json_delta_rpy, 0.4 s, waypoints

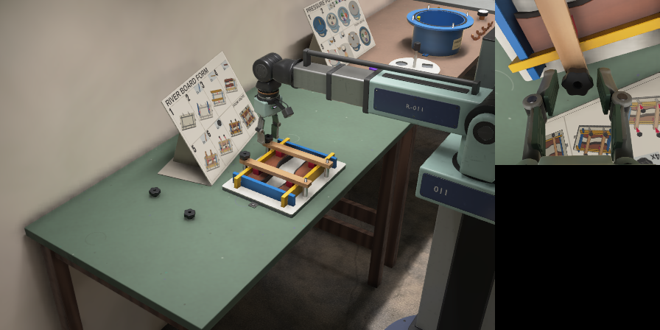R 47 -644 83, 0 0 -100, 97 -26 0, 43. Base. Camera 1364 266 994, -67 -51 -54, -59 80 -1

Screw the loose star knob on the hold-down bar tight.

{"arm": {"position": {"x": 0.1, "y": 0.0, "z": 0.4}, "rotation": {"roll": 0.0, "pitch": 0.0, "yaw": 58.5}}, "base": {"forward": 0.3, "left": 0.0, "turn_left": 0.0}}
